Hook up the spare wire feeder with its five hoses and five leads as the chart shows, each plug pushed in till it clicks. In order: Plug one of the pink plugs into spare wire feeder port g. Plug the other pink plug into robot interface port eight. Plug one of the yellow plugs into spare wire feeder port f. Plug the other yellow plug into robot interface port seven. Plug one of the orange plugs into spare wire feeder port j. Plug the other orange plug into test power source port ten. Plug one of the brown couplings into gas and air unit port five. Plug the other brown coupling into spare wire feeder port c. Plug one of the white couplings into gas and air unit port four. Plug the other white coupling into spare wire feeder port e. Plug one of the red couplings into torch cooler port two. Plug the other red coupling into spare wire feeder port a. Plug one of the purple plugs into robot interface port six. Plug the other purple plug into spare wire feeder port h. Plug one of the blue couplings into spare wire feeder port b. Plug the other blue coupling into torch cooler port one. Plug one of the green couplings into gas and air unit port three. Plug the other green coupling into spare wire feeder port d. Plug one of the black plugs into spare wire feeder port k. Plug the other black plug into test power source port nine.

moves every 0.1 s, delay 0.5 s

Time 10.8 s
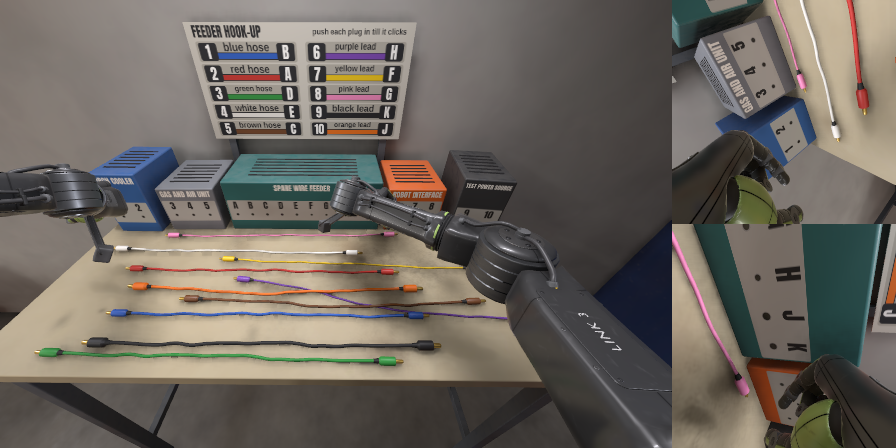C538 R538605384571571502498500600012t515528625i515566625m506544574r490540566l479539559e559563307 L361579354409537515469459414013t515472625i515434625m506456574r490460566l478461560e383513261

L525512474510511487500
L522514485513506481500
L516515495514501477500
L507516506514496474500
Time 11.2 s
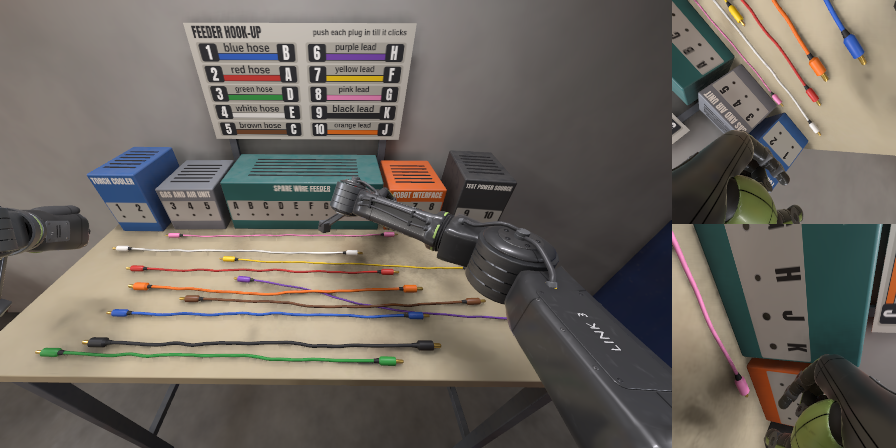C538 R538605385571571502498500600012t515528625i515566625m506544574r490540566l479539559e559563307 L362577333413529540451446431013t515472625i515434625m506456574r490460566l478461560e378510235

L496518517513492472500
L485520530512487473500
L476521542511482475500
L471520553510479479500
